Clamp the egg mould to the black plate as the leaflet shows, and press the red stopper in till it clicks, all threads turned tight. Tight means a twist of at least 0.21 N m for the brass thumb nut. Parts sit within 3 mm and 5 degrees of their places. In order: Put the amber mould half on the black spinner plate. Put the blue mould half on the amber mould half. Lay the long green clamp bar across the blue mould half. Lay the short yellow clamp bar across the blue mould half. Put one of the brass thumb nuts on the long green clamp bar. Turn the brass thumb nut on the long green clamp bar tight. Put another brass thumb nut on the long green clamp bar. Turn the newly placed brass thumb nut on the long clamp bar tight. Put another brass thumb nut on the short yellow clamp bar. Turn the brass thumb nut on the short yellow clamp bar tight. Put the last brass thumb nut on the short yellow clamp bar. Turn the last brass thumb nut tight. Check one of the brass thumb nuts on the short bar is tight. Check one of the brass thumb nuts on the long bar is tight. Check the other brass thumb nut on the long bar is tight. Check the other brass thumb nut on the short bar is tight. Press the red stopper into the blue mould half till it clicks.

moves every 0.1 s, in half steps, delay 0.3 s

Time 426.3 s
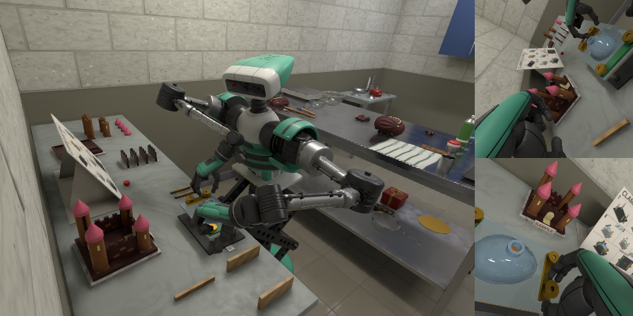C526 R482639459500600500411500454036t514522624i524571625m506573625r490541560l478540554e439570517 L489617373461591488561516423016t517474607i517431608m506456574r490460566l479461560e588593401

R498500503501398498500r500500502l501499503
R497498500500400497500l500500501e472528581
R497500500500408497500l500500501
R498498499500416497500
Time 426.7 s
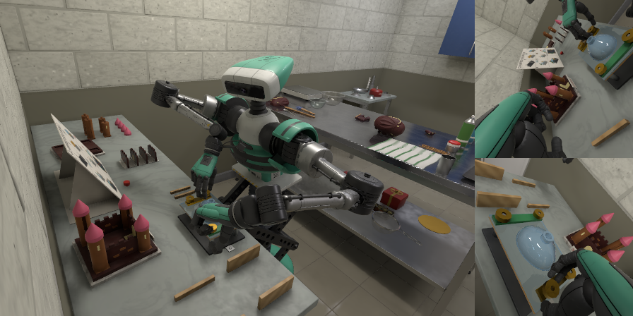C526 R482639460499600500469500405036t514521624i524572625m506573625r490540565l478540558e428572537 L489617373461591488562516423016t517474607i517431608m506456574r490460566l479461560e587594401

R498500499501418496500
R498500496501418496500e490556497
R498498496501418498500e490584480
R498498499500410500500
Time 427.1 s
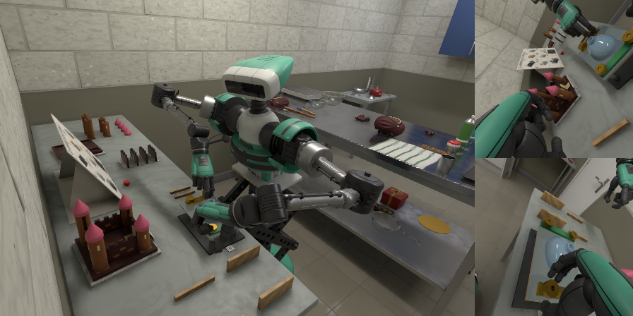C526 R481639460499600500536500407036t514521624i524572625m506573625r490540566l478539560e424578550 L489617373461591488562516423016t517474607i517431608m506456574r490460566l479461560e588594401

R500500500500400500500
R500500497500396500500
R500500497501394498500
R500500497500394500500
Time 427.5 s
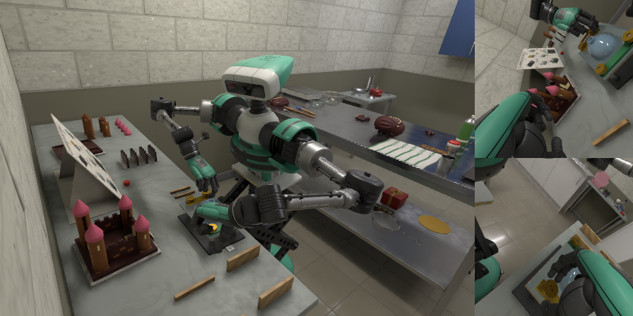C526 R480639460500600500585500447036t514521624i524572625m506573625r490540566l478539560e422592546 L489617373461591488562516423016t517474607i517431608m506456574r490460566l479461560e588593401

R501500498500394500500e540490413
R500500500502394501500
R498498499500394503500e550472420
R500500497500394503500e554442428
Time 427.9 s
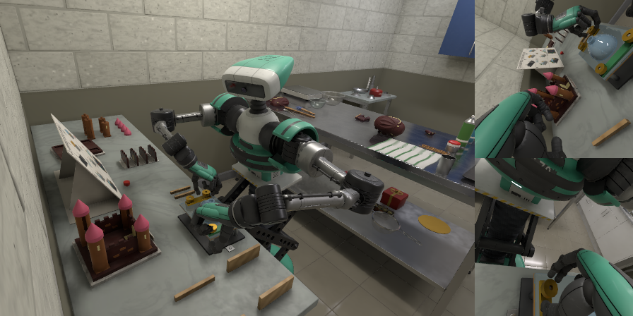C526 R480639459501600499597499523036t514521624i524572625m506573625r490540566l478539560e428599529 L489617372461591488562516423016t517474607i517431608m506456574r490460566l479461560e588593401

R498500499500394503500e554430441
R500498500500394503500e550452453
R500500500500398503500e542460467
R499500502500430503500
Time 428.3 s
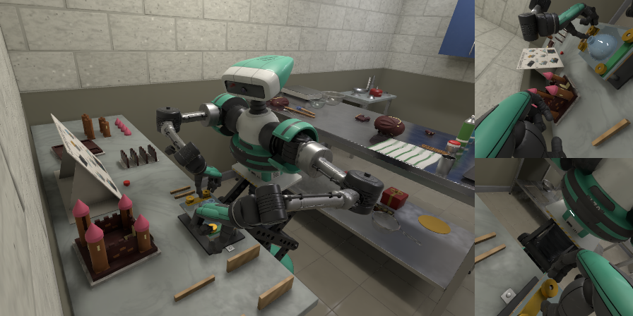C526 R481639459501600500552500586036t514521624i524572625m506573625r490540566l478539560e437592512 L489617372461591488562516423016t517474607i517431608m506456574r490460566l479461560e588594401

hold
R498500499500496500500
R498500499500500500500
hold
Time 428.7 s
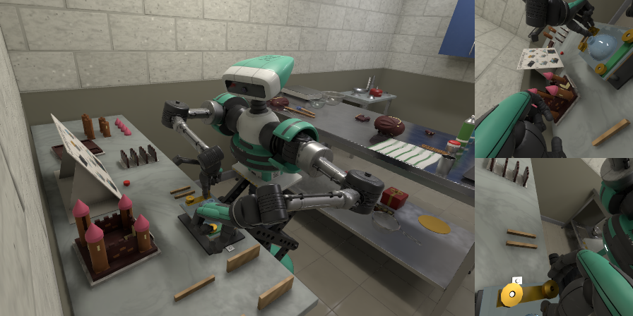C526 R481639459500600500494500600036t514521624i524572625m506573625r490540566l478539560e446584505 L489617372461591488562516423016t517474607i517431608m506456574r490460566l479461560e588593401

Rt501502500i500499500m500498500
R502500501500502500500t501507500i500493500m500492500
R500500500500506500500t500512500i500489500m500488500e501496498
R500500500500508500500t500511500i500488500m500488500e500496500
R500500500499508502500t500500499i499501500m500498499e499496502
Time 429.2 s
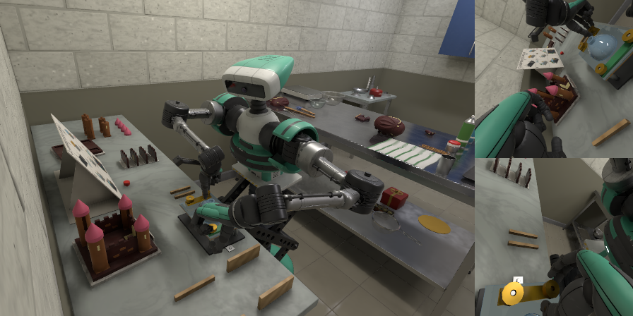C526 R481639459500600500494500600035t515522624i524572625m506572626r490540566l478539560e446584504 L489617372461591488562516423016t517474607i517431608m506456574r490460566l479461560e588593401

R500500497497512500500t501507497i499500498m500496496r500500498l501500498
R500502497498520499500t502514495i498497497m500493495r500500497
R500500497500550500500t502513496i499495498l501500497
R500500500500584500500t501507498i499496499m500493498r500500497e470508527
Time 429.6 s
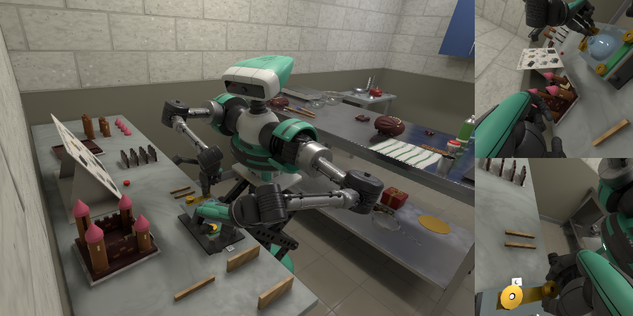C526 R481639459500600500499500600025t515527625i524566626m506567627r490540566l478539560e446583504 L489617373461591488562516423016t517474607i517431608m506456574r490460566l479461560e587594401

R499500502498600499500t500507498i499495499m499492497r500500497l500500498
R500498500497604500500t500509498i499494499m499491497l500500498e450498560
R500500500500606500500t500511497i499493499r500500497l500500498
R500500500498606499500m500491497l500501498e450492577
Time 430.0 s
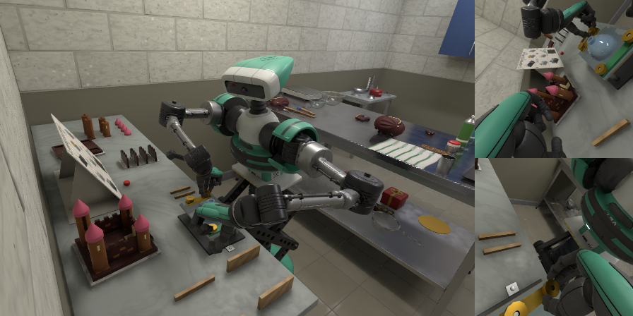C526 R481639459500600500543500590023t516530623i524567625m507568625r491540562l479539556e442584508 L489617373461591488562516423016t517474607i517431608m506456574r490460566l479461560e587594401

R500500500498606499500r500500497l500501498
R500500500497606500500t500512497r499501498l500501498e460480590
R500500500497606500500i499494498l500501498
R500502500497606500500e483456582
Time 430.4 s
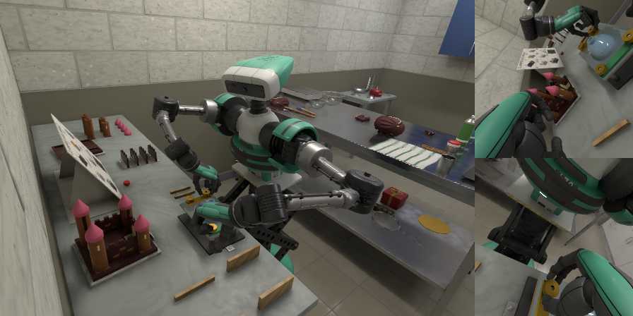C526 R480639460500600500594500534022t516529623i524566625m506568625r491540559l479540554e432584522 L489617373461591488562516423016t517474607i517431608m506456574r490460566l479461560e588594401

R498502499498606499500t499512496r500501499l500501499
R498502499500604500500e517412558
R498502499499592502500
R497500498499580502500m500493498r500501499e567374510
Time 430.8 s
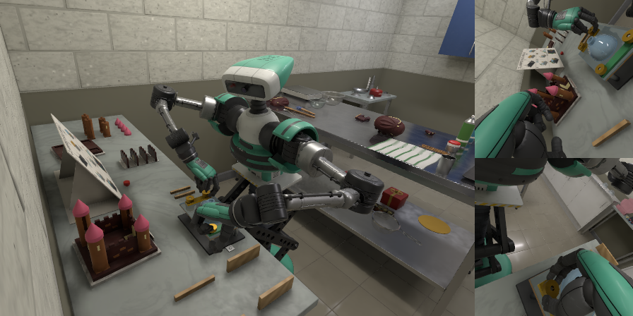C526 R481639460499600500591501458022t516529624i524566625m506567625r490541557l478541552e426578540 L489617373461591488562516423016t517474607i517431608m506456574r490460566l479461560e588594401

R497500498497572500500
R496500499499566502500
R494500501500560503500e714356450
R490498500500540503500
